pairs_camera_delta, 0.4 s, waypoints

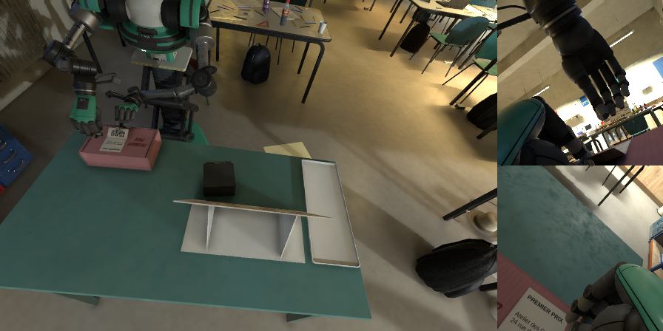R -544 -118 818, -12 62 78, 5 79 -62, 0, tips 14 43 124, 22 53 126, 4 51 125, -12 51 122, -28 53 109. L -522 -146 899, -9 98 -15, -27 12 96, 0, tips 15 -39 124, 17 -49 125, 6 -45 63, -10 -43 56, -22 -42 51. Base. Camera 1557, 13 -61 -78

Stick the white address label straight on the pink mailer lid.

R: position x=+22 y=+22 z=+42 rotation rx=-0.4 ry=+1.7 rz=+2.2 thumb thumb_x=+1 thumb_y=+3 thumb_z=-1 index index_x=-1 index_y=-3 index_z=-1 middle middle_x=+0 middle_y=-1 middle_z=+0 little little_x=+0 little_y=+0 little_z=+0 | L: position x=+1 y=+0 z=+0 rotation rx=+0.0 ry=+0.0 rz=+0.1 thumb thumb_x=+2 thumb_y=-10 thumb_z=-3 index index_x=+0 index_y=+3 index_z=-1 middle middle_x=+0 middle_y=+0 middle_z=+0 ring ring_x=+0 ring_y=+1 ring_z=+0 little little_x=+0 little_y=+0 little_z=+0 | base forward=+0 left=+0 turn_left=+0.0
